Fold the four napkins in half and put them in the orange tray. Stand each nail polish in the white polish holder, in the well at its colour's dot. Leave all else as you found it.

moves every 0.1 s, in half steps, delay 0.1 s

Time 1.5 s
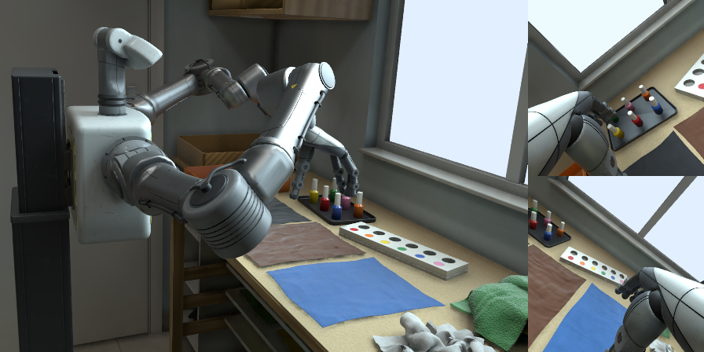C515 R525579533500600500593500538103t509490633i525612635m507613635r489613631e481566448 L515586649500600500407500462104t509510633i525388635m507387635r489387631e445540717

B449533505
B454529504
B460525504
B468521503
B475516502
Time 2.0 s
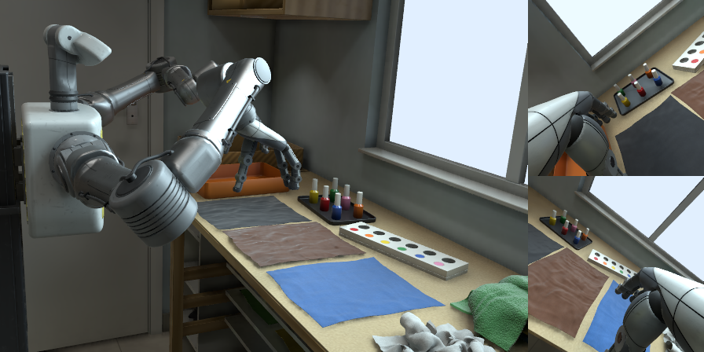C515 R499579540500600500592500539103t509490633i525612635m507613635r489613631e457566454 L487586656500600500408500461104t509510633i525388635m507387635r489387631e416540723

B484511501
B492505501
hold
hold
hold
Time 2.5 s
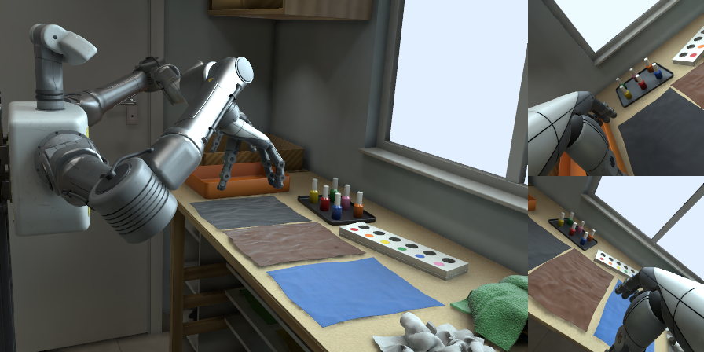C515 R495580542500600500592500539103t509490633i525612635m507613635r489613631e452566456 L483586657499600500408499461104t509510633i525388635m507387635r489387631e411540724

hold
hold
hold
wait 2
R496498504502500500500
R492500512506500504500
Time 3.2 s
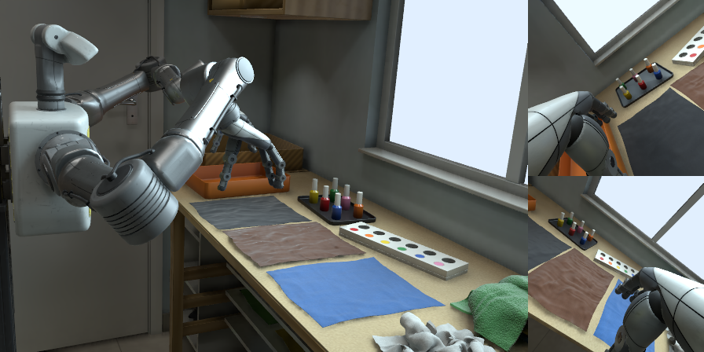C515 R495580542500600500592500539103t509490633i525612635m507613635r489613631e452566456 L483586657500600500408500461104t509510633i525388635m507387635r489387631e411540724

R484502526512500508500
R478506540518502514500e506494504
R470506556528504520500e506492506
R461504568536506528500e506496504
R451500580542508536500e512498508
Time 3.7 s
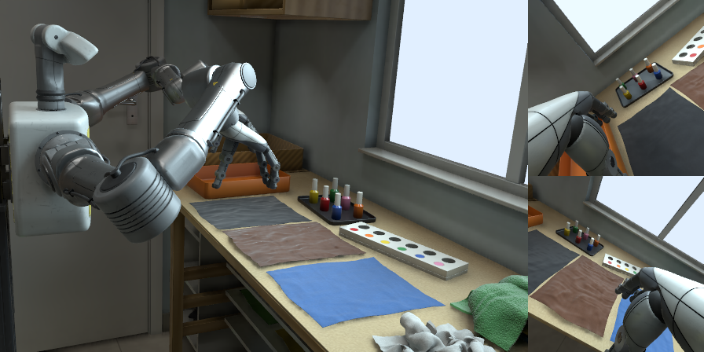C515 R491581550490599513592504538103t509490633i525612635m507613635r489613631e453565456 L482586657500600500408500461104t509510633i525388635m507387635r489387631e411540724

R443492588548512546500e514498510
R437484594552518558500e514498508
R435472596557524570500e514498510
R439458594557530582500e516500510
R451444590557538596500e514494510
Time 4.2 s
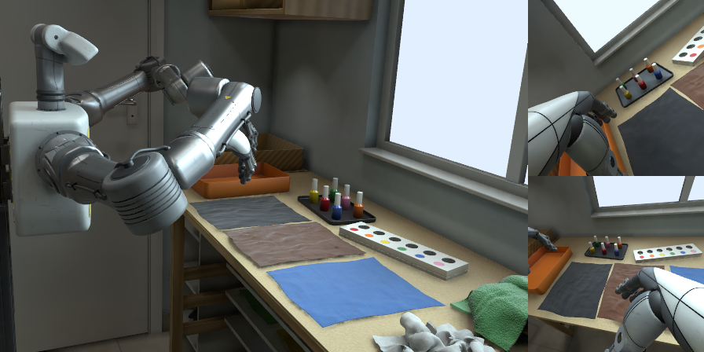C515 R475578574457573553590530532103t509490633i525612635m507613635r489613631e456563458 L482586657499600500408500461104t509510633i525388635m507387635r489387631e411540724

R469434584555544610500e514496508
R495426576551552624500e516496510
R524422566547556634500e518498510
R556418556547560640500e520498514
R582420545545560646500e526502516
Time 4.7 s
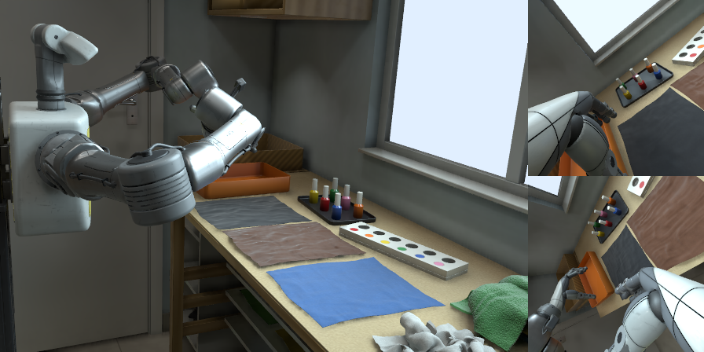C515 R472555597463481591532589532103t509490633i525612635m507613635r489613631e461560462 L482586657500600500408500461104t509510633i525388635m507387635r489387631e411540724

R602426535545556652500e534504526
R614440529545552654500
R616456525543548654500
R610478527543544654500
R598500529539542652500
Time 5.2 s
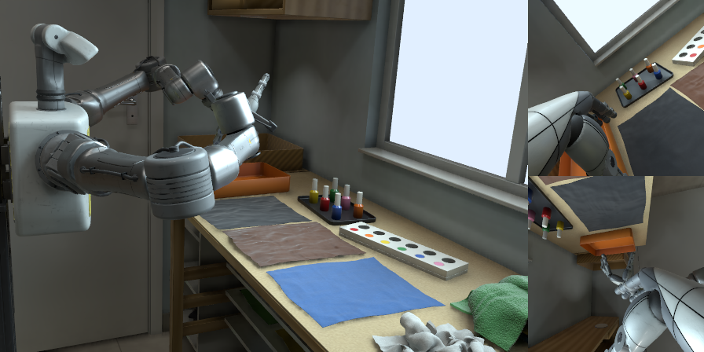C515 R504539605557462573446550568103t509490633i525612635m507613635r489613631e471560470 L483586657500600500408500461104t509510633i525388635m507387635r489387631e411540723

R580524531535542650500e550484556
R562544534531544644500e546472558
R542560534527546634500e542466560
R524568532523548624500e538466560
R508572526517552616500e534462558
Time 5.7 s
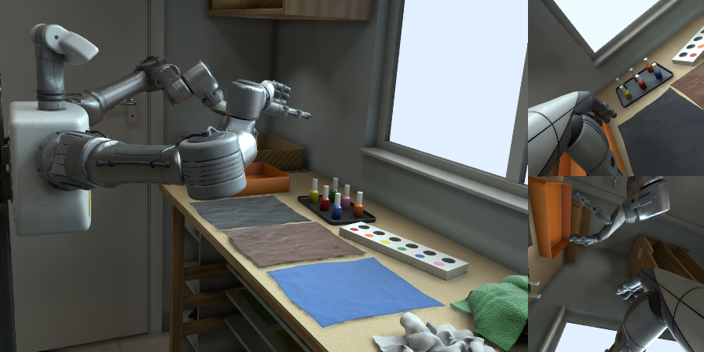C515 R523552612580543542473463589103t509490633i525612635m506613635r489613631e482553484 L482586657499600500408500461104t509510633i525388635m507387635r489387631e411540723

R494572518511554606500e528458558
R484568510505556592500e522456554
R478564502501558580500e518456552
R474556494497558568500e514456550
R472548488494556556500e508454546
